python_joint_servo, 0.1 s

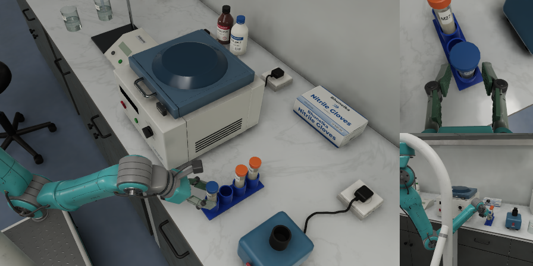R joints 45 12 116 17 -83 161, 791 -393 879, 68 -27 -68, -37 -93 0, 48. Camera 524 -769 1678, 36 54 -76, 83 -56 -1
arm.servo_j([0.785, 0.202, 2.022, 0.300, -1.452, 2.818])
arm.gripper.move(0.048)

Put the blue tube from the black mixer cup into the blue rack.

arm.servo_j([0.801, 0.197, 2.095, 0.309, -1.522, 2.827])
arm.gripper.move(0.080)
